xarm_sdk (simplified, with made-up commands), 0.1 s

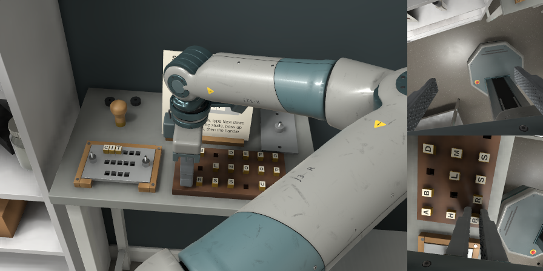R 532 -235 939, 0 0 -100, -99 -14 0, 14. L 331 161 1233, 0 0 -100, 0 -100 0, 128. Camera 6 -332 1611, 69 9 -72, 19 -98 6
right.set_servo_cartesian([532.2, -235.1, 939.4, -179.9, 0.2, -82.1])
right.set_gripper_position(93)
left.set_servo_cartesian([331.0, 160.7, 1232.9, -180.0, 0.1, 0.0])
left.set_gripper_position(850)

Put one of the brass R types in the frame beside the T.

right.set_servo_cartesian([534.3, -229.9, 965.9, -179.8, 0.2, -82.1])
right.set_gripper_position(47)
left.set_servo_cartesian([330.6, 160.8, 1233.0, -180.0, 0.1, 0.1])
